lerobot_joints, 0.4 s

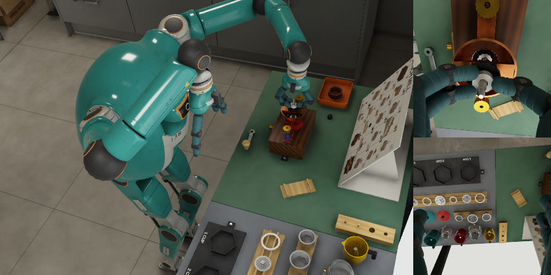R joints 133 73 -71 96 127 -115 -27, 375 -205 472, 1 0 -100, 0 100 0, 126, tips 0 -75 146, 12 74 147, -12 74 147. L joints 93 66 -70 101 -82 91 57, 470 212 169, -6 -1 -100, 100 1 -6, 14, tips 0 19 129, 12 -12 131, -12 -13 131. Torso joints 462. Base. Camera 789 -893 1352, -35 56 -75, 91 40 -12
{"right_j1.pos": 133.1, "right_j2.pos": 72.8, "right_j3.pos": -70.6, "right_j4.pos": 96.0, "right_j5.pos": 127.1, "right_j6.pos": -115.2, "right_j7.pos": -27.0, "right_grip.pos": 100, "right_thumb_x.pos": 0.0, "right_thumb_y.pos": -74.9, "right_thumb_z.pos": 145.6, "right_index_x.pos": 11.5, "right_index_y.pos": 73.6, "right_index_z.pos": 146.7, "right_middle_x.pos": -11.5, "right_middle_y.pos": 73.6, "right_middle_z.pos": 146.7, "left_j1.pos": 92.6, "left_j2.pos": 65.7, "left_j3.pos": -69.8, "left_j4.pos": 101.3, "left_j5.pos": -81.7, "left_j6.pos": 91.4, "left_j7.pos": 56.6, "left_grip.pos": 11, "left_thumb_x.pos": 0.0, "left_thumb_y.pos": 18.6, "left_thumb_z.pos": 129.3, "left_index_x.pos": 11.5, "left_index_y.pos": -11.7, "left_index_z.pos": 131.0, "left_middle_x.pos": -11.5, "left_middle_y.pos": -12.7, "left_middle_z.pos": 131.0, "t1.pos": 462.1, "forward.pos": 0.0, "left.pos": 0.0, "turn_left.pos": 0.0}

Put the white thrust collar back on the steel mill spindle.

{"right_j1.pos": 133.1, "right_j2.pos": 72.8, "right_j3.pos": -70.7, "right_j4.pos": 96.0, "right_j5.pos": 127.2, "right_j6.pos": -115.2, "right_j7.pos": -27.0, "right_grip.pos": 100, "right_thumb_x.pos": 0.0, "right_thumb_y.pos": -74.9, "right_thumb_z.pos": 145.6, "right_index_x.pos": 11.5, "right_index_y.pos": 73.6, "right_index_z.pos": 146.8, "right_middle_x.pos": -11.5, "right_middle_y.pos": 73.6, "right_middle_z.pos": 146.8, "left_j1.pos": 92.5, "left_j2.pos": 65.7, "left_j3.pos": -69.8, "left_j4.pos": 101.4, "left_j5.pos": -81.9, "left_j6.pos": 91.2, "left_j7.pos": 56.6, "left_grip.pos": 9, "left_thumb_x.pos": 0.0, "left_thumb_y.pos": 17.6, "left_thumb_z.pos": 129.3, "left_index_x.pos": 11.5, "left_index_y.pos": -10.6, "left_index_z.pos": 131.0, "left_middle_x.pos": -11.5, "left_middle_y.pos": -11.7, "left_middle_z.pos": 131.0, "t1.pos": 462.1, "forward.pos": 0.0, "left.pos": 0.0, "turn_left.pos": 0.0}
